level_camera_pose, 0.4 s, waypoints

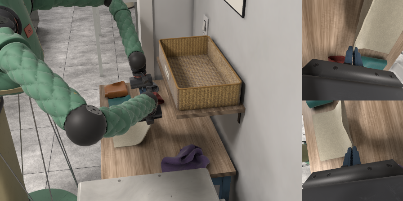R -38 969 1413, 2 84 55, 99 -11 13, 3. L -68 979 1638, 12 99 -9, -98 11 -13, 4. Base. Camera 1871, -2 52 86, 100 3 0
R491742603502584555599489513003 L483745660512599491402511487004 B500500500

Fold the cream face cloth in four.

R481742602505586550598486514000 L472745659515599494402514485006
